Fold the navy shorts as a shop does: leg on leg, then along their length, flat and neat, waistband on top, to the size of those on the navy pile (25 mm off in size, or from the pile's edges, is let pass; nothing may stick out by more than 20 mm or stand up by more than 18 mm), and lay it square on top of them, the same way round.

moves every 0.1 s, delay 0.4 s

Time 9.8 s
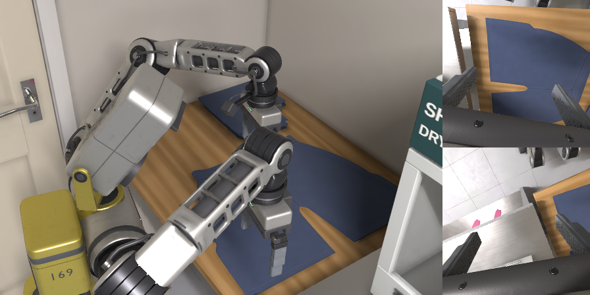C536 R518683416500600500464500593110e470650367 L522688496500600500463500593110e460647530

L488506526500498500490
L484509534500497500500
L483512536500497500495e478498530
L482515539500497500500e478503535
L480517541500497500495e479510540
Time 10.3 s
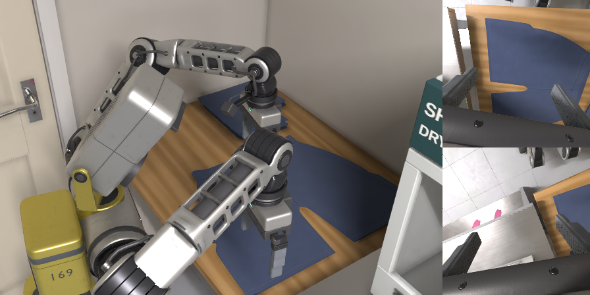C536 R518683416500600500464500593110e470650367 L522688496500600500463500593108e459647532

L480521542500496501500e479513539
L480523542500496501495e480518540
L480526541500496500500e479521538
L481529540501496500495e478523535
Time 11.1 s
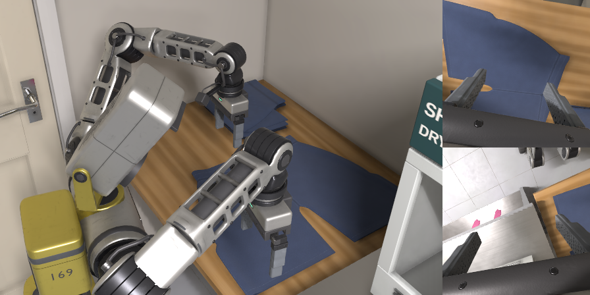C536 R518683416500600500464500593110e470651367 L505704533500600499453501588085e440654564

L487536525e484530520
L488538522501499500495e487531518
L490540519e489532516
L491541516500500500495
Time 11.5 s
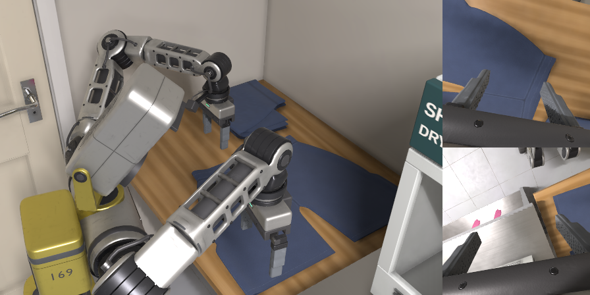C536 R518683416500600500464500593110e470650367 L498717547500600500448500585075e431667578

L492540514
L493537512500500500495e493524507
L494533509
L496528507
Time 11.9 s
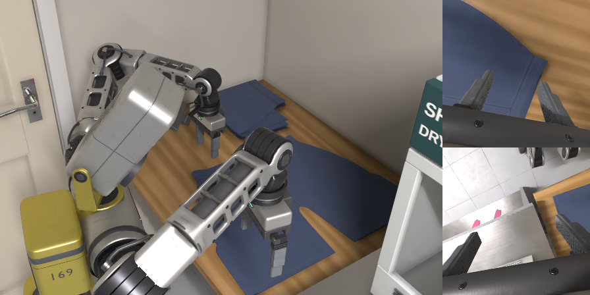C536 R518683416500600500464500593110e470650367 L492736558500600500445500584065e425681586

L498516503
L499505501
L500500500
hold
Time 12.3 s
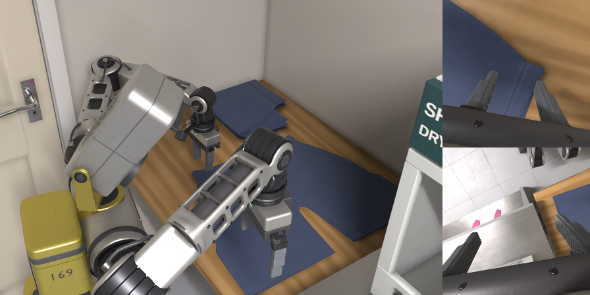C536 R518683416500600500464500593110e470651367 L489752564500600500445500584055e421691589

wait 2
L500500500
hold
R499499498501500499500
R499498497
R498498496501500498500
R498497495501500497500
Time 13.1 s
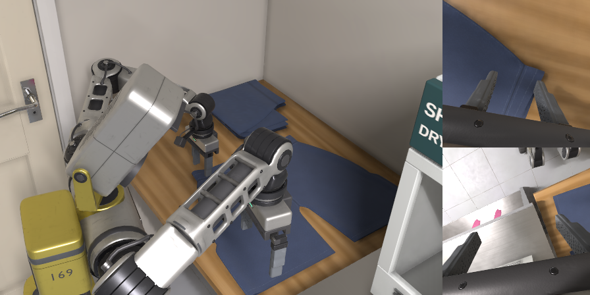C536 R518683416500600500464500593110e470651367 L488757565500600500445500584055e421692590

R497496494502500497500
R496496493502500497500e490505493
R496496492502499496500e488505492
R495495491503499495500e489508490
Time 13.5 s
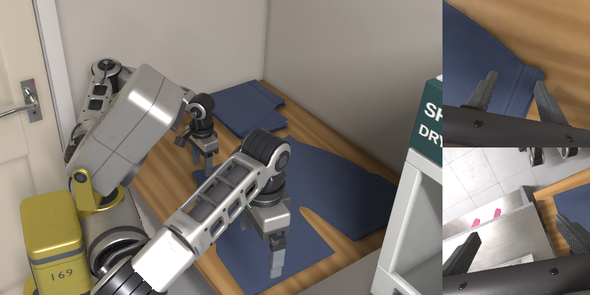C536 R517682415502600501464499593110e469652366 L488757565500600500445500584055e421692590

R495495490503499495500e489510488
R495496490503499494500e489512488
R494496490504499494500e489513488
R493495489504499494500e489515487
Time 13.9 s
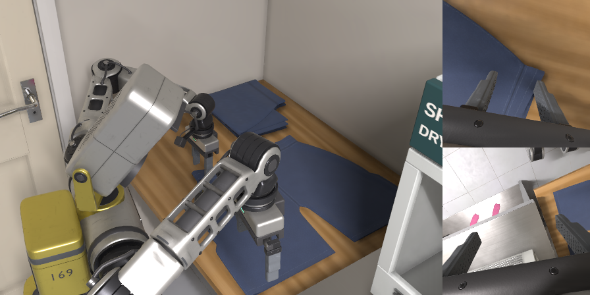C536 R516681412506600504463499593110e465654362 L488757565500600500445500584055e421692590

R493496489504499493500e489516487
R493497489504498492500e489518487
R493496489504498492500e490520487
R493497489504498492500e491522487
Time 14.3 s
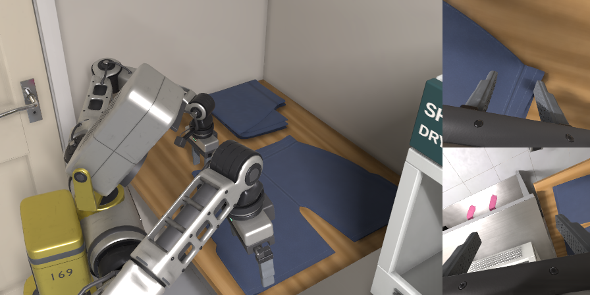C536 R513678407516598510461497592110e460659357 L488757565500600500445500584055e421692590

R492497490505497491500e492523487
R492497491505496490500e494524487
R493498491504496490500e496525488
R494499492504496490500e498526489
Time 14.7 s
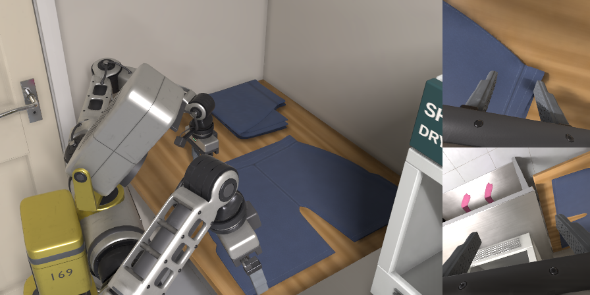C536 R510676402527595517459495591110e455667351 L488757565500600500445500584055e421692590

R493499493504496489500e500527490
R493498494503495488500e502527491
R494498495503494488500e505526493
R495498497503495488500
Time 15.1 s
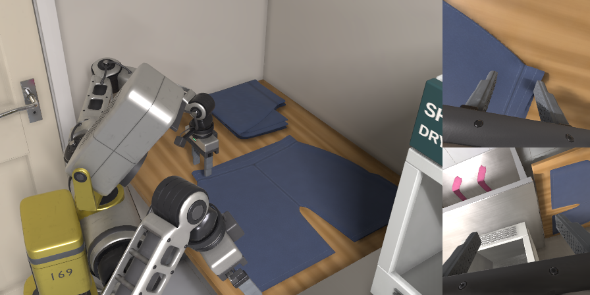C536 R507675398540588526453496588110e452679345 L488757565500600500445500584055e421692590

R495497498502495487500
R494496499502494486500
R494496500501494486500
R495495501501494485500e517521498
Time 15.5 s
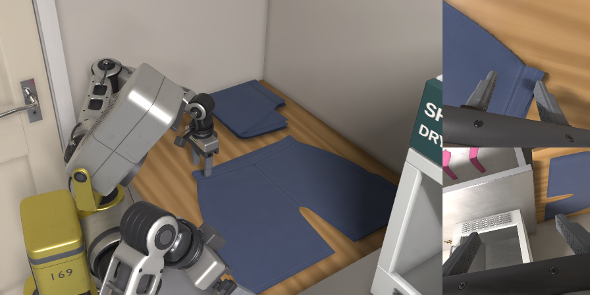C536 R504675395553578534446500584110e453691341 L488757565500600500445500584055e421692590

R494494503500494485500e521518499
R494493504499494484500e520514500
R493492505499495484500e519512501 Le501501500
R492491506499495483500e520509502 Le501500500
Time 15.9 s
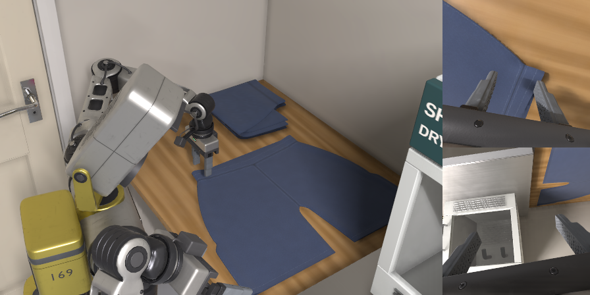C536 R502673395565564541440510579110e458702339 L488757565500600500445500584055e421692590

R491490506498495482500e521507504
R490489506497496482500e521502504 Le501502500
R489488507497497482500e519498505
R488487508497497482500e518496504 Le501495499
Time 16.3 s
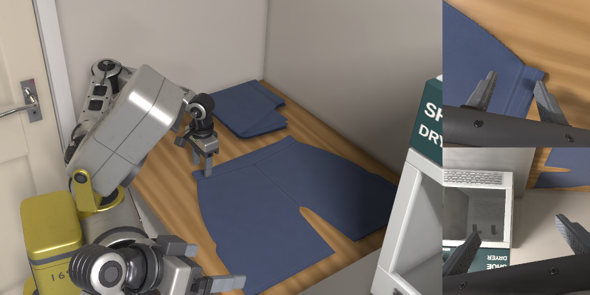C536 R499670396575547547437526574110e467709339 L488757565500600500445500584055e421693590

R487488507496498481500e516494504
R485488507496499481500e513491503
R483488507496499481500e512489503
R485490510494498484500e512485504
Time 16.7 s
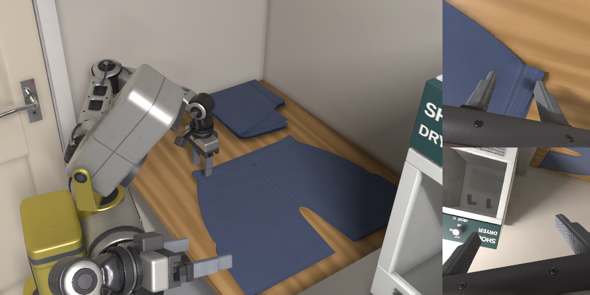C536 R494665399582527551443545568110e476710341 L488757565500600500445500584055e421693590

R502496524493494501500e516476508
R524502542495491520500e521468512
R536508553497492530500e523468515
R537515554497495532500e525470519
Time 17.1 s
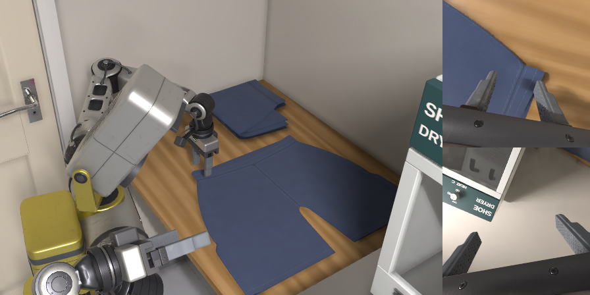C536 R489660402585508551455562564110e482706343 L488757565500600500445500584055e421692590

R534522553497497531500e525474521
R532529551497500530500e525478524
R529535548496502529500e525482526
R525540545494504528500e524485526
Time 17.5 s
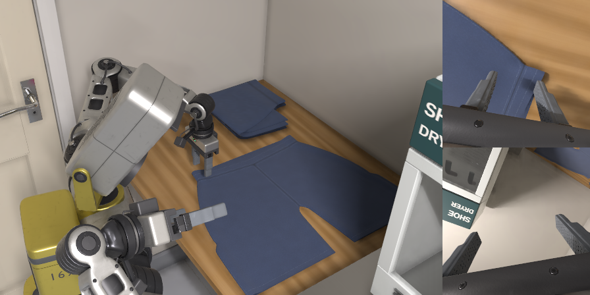C536 R493659416578521559443562554110e491694348 L488757565500600500445500584055e421692590

R520544541493506526500e523487527
R516547536493508523500e522491527
R513549532492508521500e521494527
R510550528492509520500e520496527
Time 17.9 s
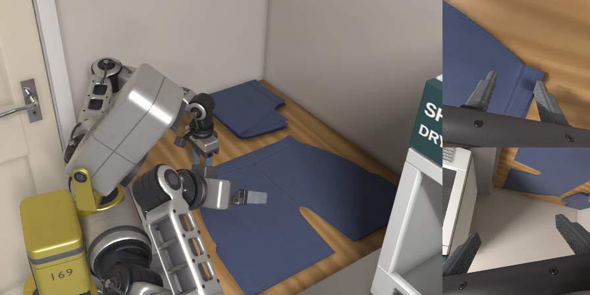C536 R509672441556560557418527551110e502683358 L488757565500600500445500584055e421692590

R507550523491509518500e518498526
R504549519491509515500e516500525
R502547515491509513500e515502524
R500545511491509511500e513503522
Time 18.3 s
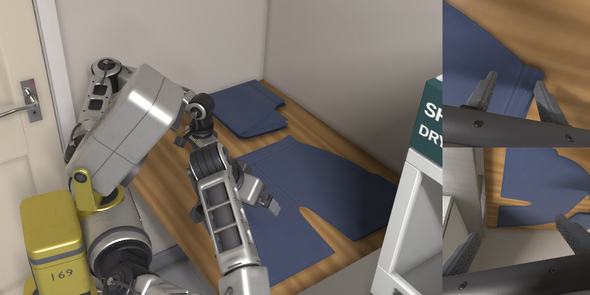C536 R516690456537581545418506557110e512678370 L488757565500600500445500584055e421692590

R498542508492508510500e511503520
R497539506492507509500e510503519
R496535504492507507500e509504518
R496532502493506506500e507504516
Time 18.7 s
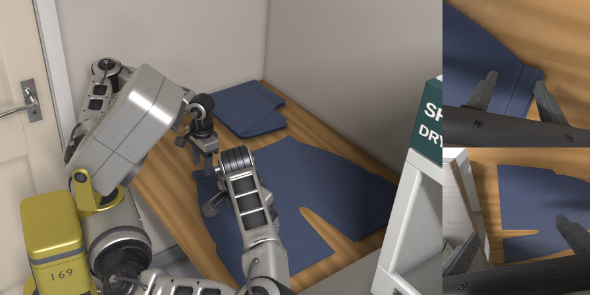C536 R519714466518595527428494569110e520678382 L488757565500600500445500584055e421692590

R496528500494505505500e506505513
R496524499494504503500e505503512
R497519499495504503500e503501511
R497515499496503502500
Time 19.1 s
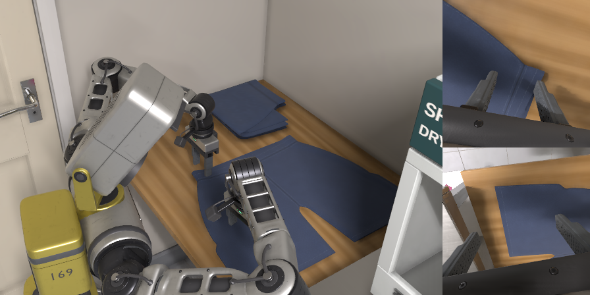C536 R518730469508599514436494577110e524679391 L488757565500600500445500584055e421692590

R498512499497502501500
R499508499498501501500
R499503500
R499501500
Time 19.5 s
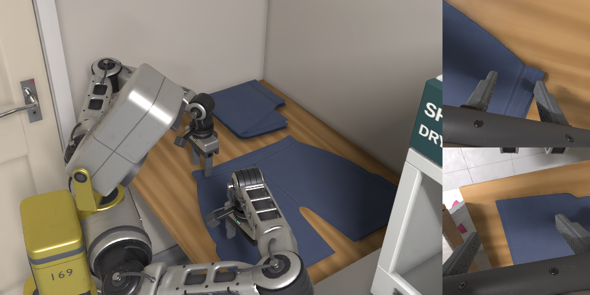C536 R516742469502600504442498582110e526680396 L488757565500600500445500584055e421692590

hold
hold
R501505500500500500475 L500503500
R501511500500501500460 L500506500
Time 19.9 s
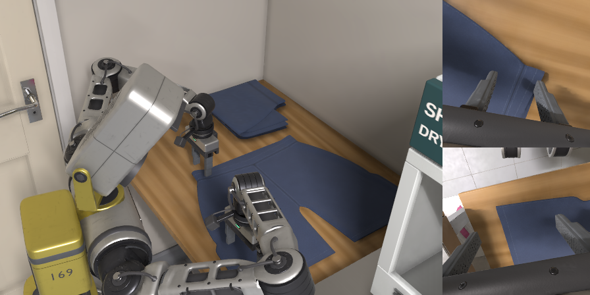C536 R515747469500600500445500584110e527682398 L488757565500600500445500584055e421692590

R500515500500501500473 L500509500
R500517500500500500485 L500510500
R500519500 L501510500
R500520500 L501511500e503507501
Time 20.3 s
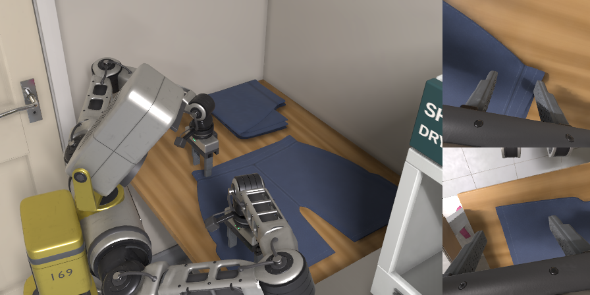C536 R515748469500600500445500583092e528682398 L488757565500600500445500584055e421692590

R500520500 L500512500e503509501
R500520501 L500512500e502508501
R500519501 L500510500500500500500
R501517500e502505504 L500509501
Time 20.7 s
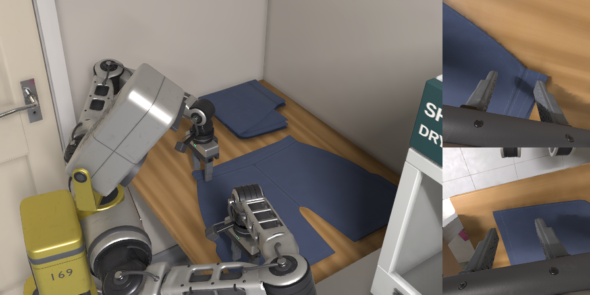C536 R516756469500600500446500584055e529686399 L488762565500600500445500584055e422693590

R501515500 L500509501
R500512500 L500507500
R500507500 L501504499
hold
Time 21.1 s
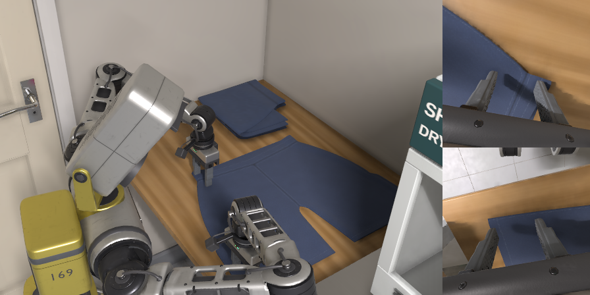C536 R516765469500600500445500584055e531690401 L488767565500600500445500584055e423696590

L500500500
hold
hold
R500501500 L500501500
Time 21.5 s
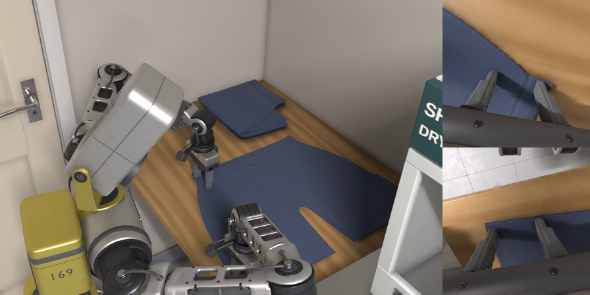C536 R516769469500600500445500584055e531692402 L488769565500600500445500584055e423697590

L500502500
R500501500
R500501500 L500501500
R500502500 L500502500
L500503500
L500503500
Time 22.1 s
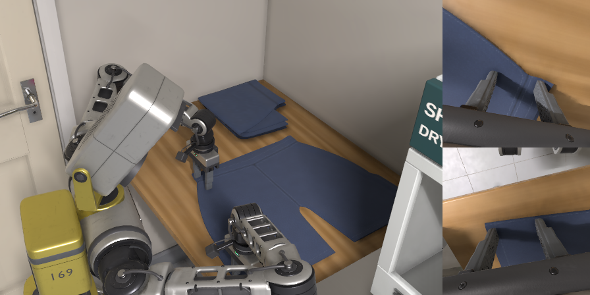C536 R516769469500600500445500584055e531692402 L488770565500600500445500584055e423697591

R500501500 L500503500
hold
hold
hold
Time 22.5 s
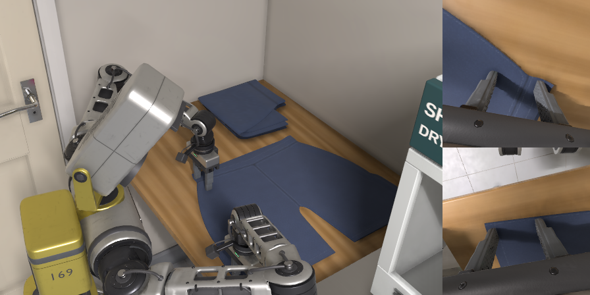C536 R516770469500600500445500584055e531692402 L488771565500600500445500584055e424697591

R500501500
L500503500
R500502500
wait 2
R500502500
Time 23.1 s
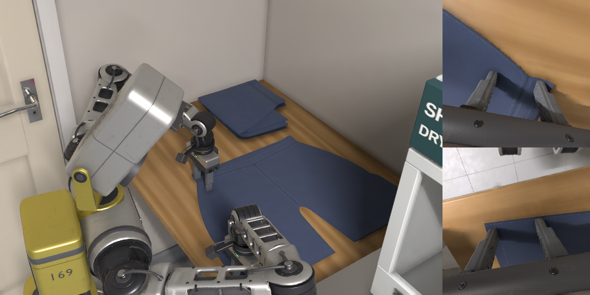C536 R516770469500600500445500584055e531692402 L488771565500600500445500584055e424697591

hold
R500502500
R500503500
L500504500
hold
L500503500
hold
R500503500
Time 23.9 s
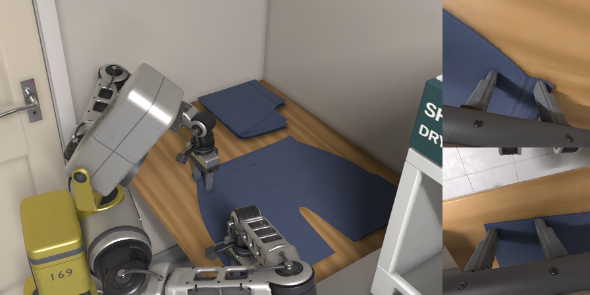C536 R516771469500600500445500584055e532693402 L488771565500600501445499584055e424697591

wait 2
R500503501500500501494 L500503500499500500494
R499503502 L501503499
R498503502500500501495 L501503498500500500495
R498503502 L502503497
R498503503500500500495 L502503497499500500495
R498503503 L501503497
R498503503500500501494 L501503497499500500494
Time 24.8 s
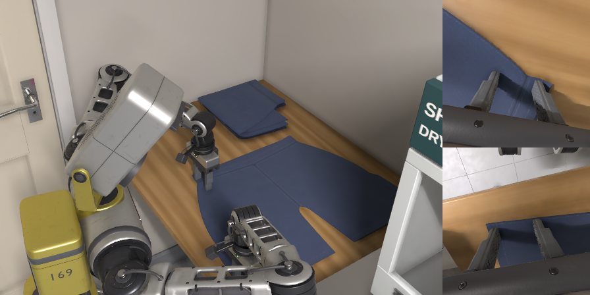C536 R516771469500600500445500584049e532693403 L488771565500600500445500584049e424697591

R498503503 L502504496
R498503503500500501496 L502503497499500500495
R498503503 L502503497
R498503503500500500494 L502503497499500500495
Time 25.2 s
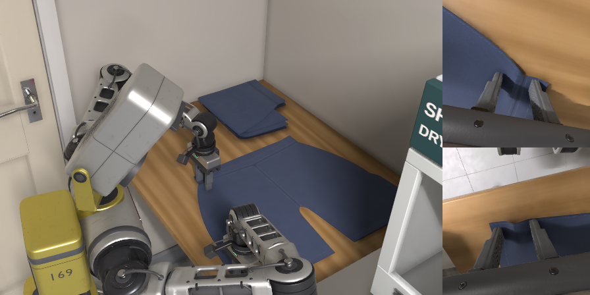C536 R515771470501600500445501584040e532693404 L489771564500600501445499584040e425697590

R498503503 L502503496
R498503502500500501495 L501503497499500500495
R498503502 L501503497
R497503503500500501495 L501504497499500500494
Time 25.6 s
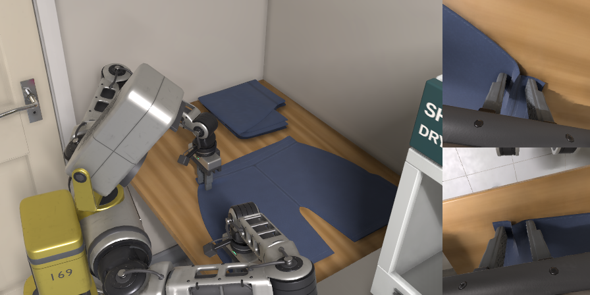C536 R514771471500600500446500584030e532693405 L490771563500600501445499584029e426697590

R497503503 L502504496
R498503503500500500494 L502504496499500500494
R498503503 L502504496
R497503503500500501495 L501504497500500501495
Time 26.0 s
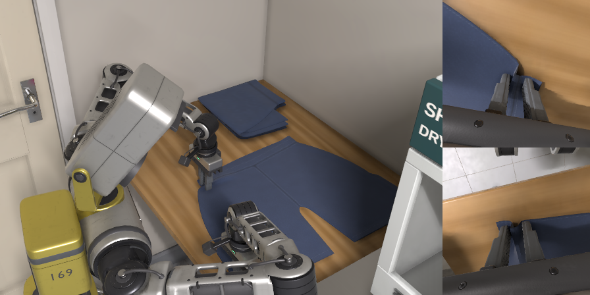C536 R514771472500600500446501584020e532693407 L491771562500600501445499584020e427697590

R498503503500500501495 L501504497500500501495
R498503501 L501504498499500500500
L500503499
hold
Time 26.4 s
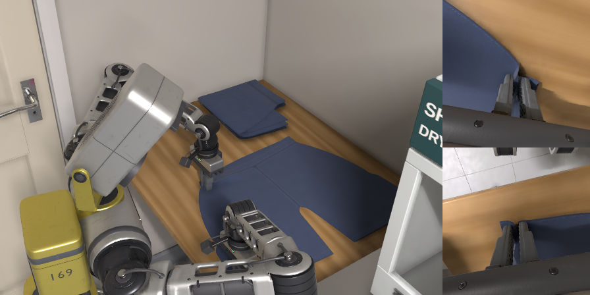C536 R513771473501600500446501584011e532693408 L491771560500600500445500584011e429696590

hold
hold
L500503500499500500490
hold
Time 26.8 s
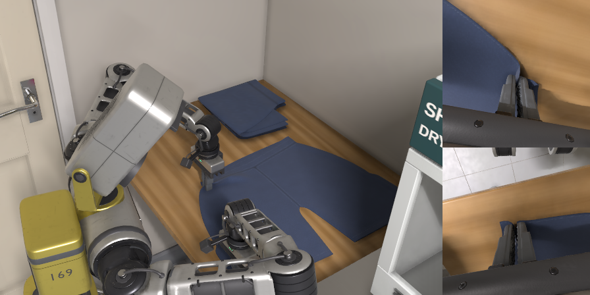C536 R513771474501600500446501584006e532693409 L492771560500600501445499584005e430696590

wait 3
R500497501 L500500500500500500500
R501490501 L501496501
R502485501501500500500 L502493501
R503481502 L502490501501500499500
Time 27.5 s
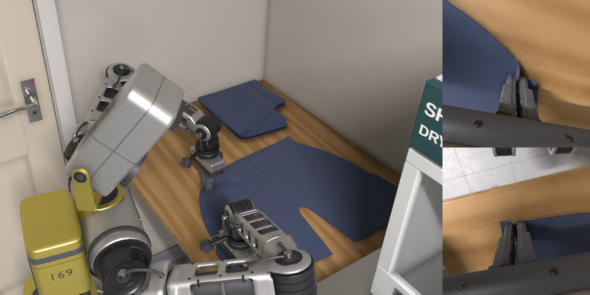C536 R513771474501600500446501584006e532693409 L492771560500600500445500584004e429696590

R504479503501499499500 L503488502
R505478503501500499490 L504487503500500499500
R506477503 L505487503500500499500
R507476504500500499500 L504487503501500499500
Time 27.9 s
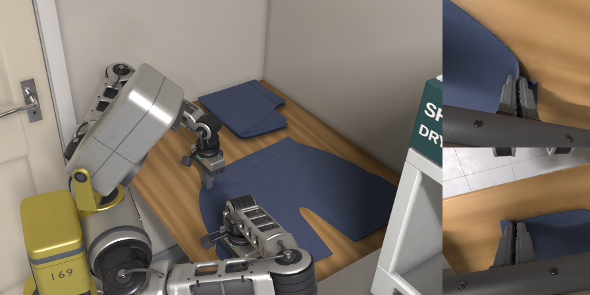C536 R513768474500600500446500584005e532691408 L492770560500600500445500584004e429696590

R508475505 L505486503501501499500
R508474506501499499500 L506485504501501498500
R510473507e495486500 L507485504501500498500
R513472508501500498500 L507484505501499498500
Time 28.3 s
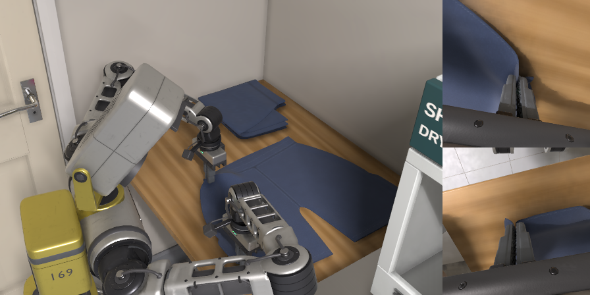C536 R515757476501600501446499584004e531687406 L494764561501600501445500584004e429694590

R515471509501500497500 L508483505502500498500
R516472511502500498500 L509484506502500498500
R518473512502500498500 L510484507502500498500
R518474512501500497500 L510484507501500498500
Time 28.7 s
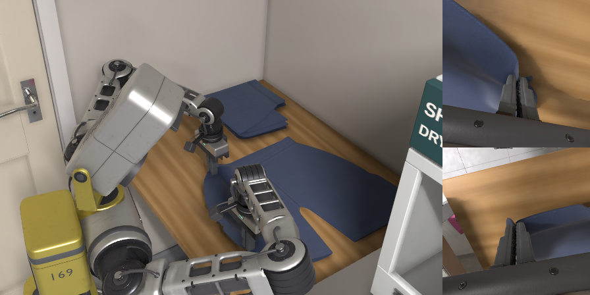C536 R519746478503600503445499583004e529682406 L496757563504600502446500584004e428693589

R518477512501500497500 L510486507501500498500e504491497
R518480512502500498500 L511487506502500498500
R519481512502500498500 L511487507502500498500
R519482512501500498500 L511488507501500498500
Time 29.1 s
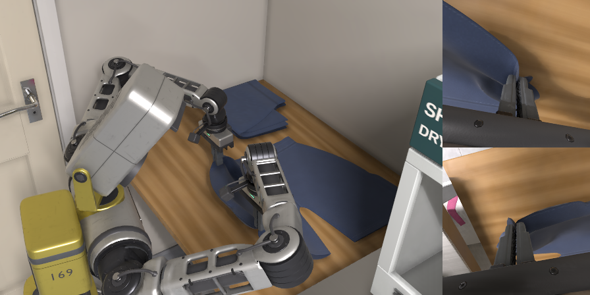C536 R525735482505600505445499584004e527678408 L500751565507600504445500584004e429690589

R518484512501500498500 L511490507501500498500
R518485512501500498500 L511490507501500498500
R518487511501500498500 L510491507501500498500
R517488511501500498500 L509492507
